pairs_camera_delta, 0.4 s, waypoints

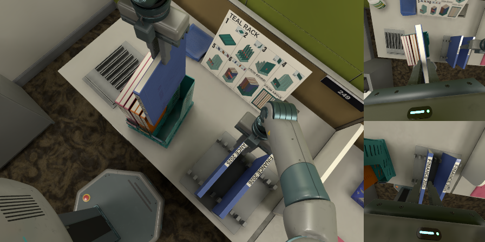R 203 92 845, -14 40 91, 75 64 -17, 24. L -51 -159 604, 1 26 96, 87 48 -14, 18. Camera 1139, 0 -27 -96

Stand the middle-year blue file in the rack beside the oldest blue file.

R: position x=+6 y=+8 z=+38 rotation rx=-3.0 ry=-1.5 rz=+2.4 | L: position x=+0 y=+0 z=-2 grip=-18
